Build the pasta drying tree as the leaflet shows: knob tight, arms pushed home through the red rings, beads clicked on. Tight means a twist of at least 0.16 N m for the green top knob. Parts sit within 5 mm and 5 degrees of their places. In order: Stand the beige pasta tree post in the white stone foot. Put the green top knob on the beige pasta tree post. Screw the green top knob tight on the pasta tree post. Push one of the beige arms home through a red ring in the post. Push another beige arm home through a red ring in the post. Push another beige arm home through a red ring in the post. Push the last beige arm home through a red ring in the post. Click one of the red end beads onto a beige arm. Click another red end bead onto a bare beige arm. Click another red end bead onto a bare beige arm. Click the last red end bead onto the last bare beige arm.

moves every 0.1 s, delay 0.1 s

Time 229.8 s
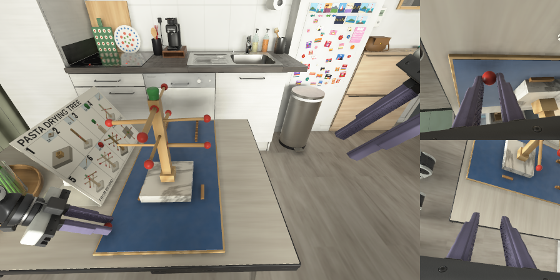C535 R562552320452585521496475597036e631536255 L427627325568570521470500595023e365542249 E500536

L482475500501480491500
L480471500500475487500
L481467500499473485500
L485463499497474483500
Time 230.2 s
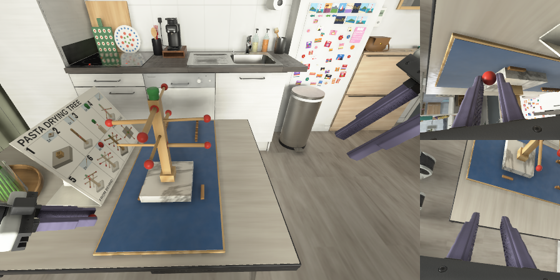C535 R562552320452585521496475597036e631536255 L419615325567559544441507581023e362541232 E500536

L489460500496476481500
L493458502493478480500
L497458504491480479500
L501460507489482478500
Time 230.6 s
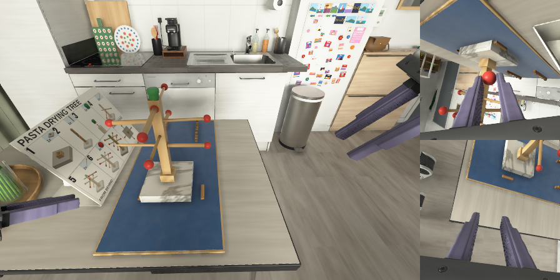C535 R562552320452585521496475597036e631536255 L415597326562546563422534552023e362540214 E500536

L503464510487483477500
L504469514484485477500
L506474518483487477500
L506481523481489478500
